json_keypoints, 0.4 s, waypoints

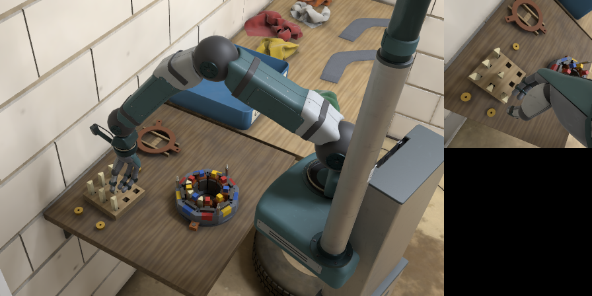R 567 274 115, -5 60 -80, 5 -80 -60, 25, tips 15 27 124, 24 67 125, 6 67 125. Base. Camera -300 812 1214, 48 -55 -68, -72 -70 5
{"arm": {"points": [573.6, 202.5, 211.4, 566.0, 291.9, 128.6, 568.3, 255.9, 101.7], "thumb": [14.9, 26.9, 124.4], "index": [23.9, 66.9, 124.9], "middle": [6.2, 66.9, 125.0]}, "base": [0.0, 0.0, 0.000]}

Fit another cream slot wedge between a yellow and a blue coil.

{"arm": {"points": [584.1, 214.1, 200.9, 572.2, 303.7, 118.7, 577.0, 268.0, 91.5], "thumb": [14.8, 27.7, 124.6], "middle": [6.2, 66.8, 125.0]}, "base": [-0.1, 0.0, 0.000]}
